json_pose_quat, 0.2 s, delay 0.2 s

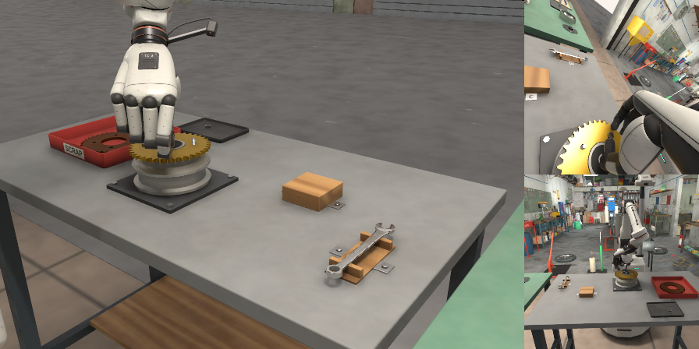R 529 -22 81, 0 1 -100, -67 -75 -1, 8, tips 25 45 155, 25 88 157, 9 61 104, -14 58 92, -31 56 83. Base. Camera 18 -751 409, 66 64 -39, 69 -73 -1
{"arm": {"position": [0.529, -0.022, 0.081], "rotation": [0.007, -0.934, 0.356, 0.000], "gripper": 0.008, "thumb": [0.025, 0.045, 0.155], "index": [0.025, 0.088, 0.157], "middle": [0.009, 0.061, 0.104], "ring": [-0.014, 0.058, 0.092], "little": [-0.031, 0.056, 0.083]}, "base": [0.000, 0.000, 0.000]}

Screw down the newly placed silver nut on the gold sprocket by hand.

{"arm": {"position": [0.529, -0.026, 0.082], "rotation": [0.002, -0.997, -0.071, 0.000], "index": [0.025, 0.087, 0.157], "middle": [0.009, 0.062, 0.105], "ring": [-0.014, 0.058, 0.094], "little": [-0.030, 0.056, 0.084]}}
